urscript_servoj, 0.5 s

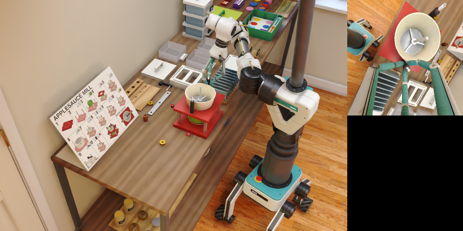R joints 106 139 -39 139 -55 109 -94, 175 -393 972, 23 -9 -97, 21 -97 14, 13, tips 0 -11 199, 11 6 199, -13 7 199. Torso joints 155. Base. Camera 1379 442 2119, -54 -48 -69, -67 75 0
servoj([1.8492, 2.4199, -0.6744, 2.4307, -0.9627, 1.8960, -1.6345])
rq_move(236)
set_thumb([0.000, -0.011, 0.199])
set_index([0.011, 0.006, 0.199])
set_middle([-0.013, 0.007, 0.199])
set_torso([0.155])
set_base([0.000, 0.000, 0.0000])

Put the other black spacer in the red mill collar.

rq_move(226)
set_thumb([0.000, -0.015, 0.199])
set_index([0.015, 0.007, 0.199])
set_middle([-0.015, 0.009, 0.199])
set_base([0.000, 0.000, -0.0001])
